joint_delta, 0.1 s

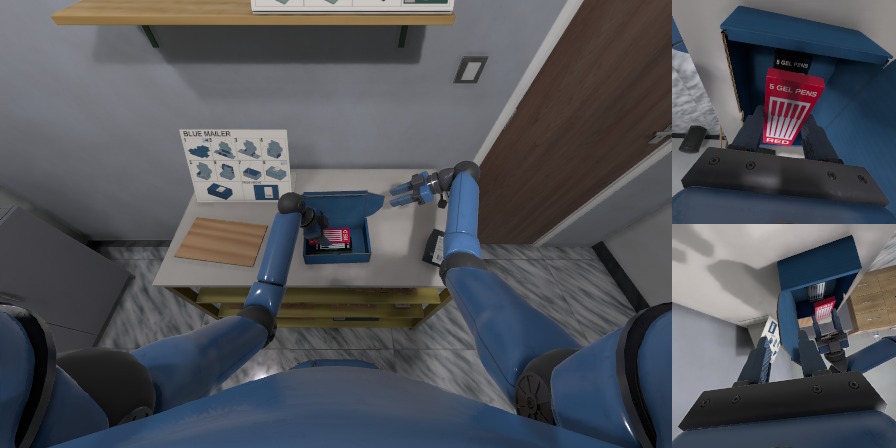R joints 17 38 61 55 -103 -88, 654 -200 1000, 10 80 -58, -99 12 -1, 39. L joints -11 18 90 22 -94 -73, 561 32 903, 13 -41 -90, 99 4 13, 52. Torso joints 713. Base. Head 0 55. Camera 103 -1 1628, 57 0 -82, 0 -100 0

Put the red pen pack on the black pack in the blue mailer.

R500499501500500501500 L488521435506528504499 B500500500 E500500
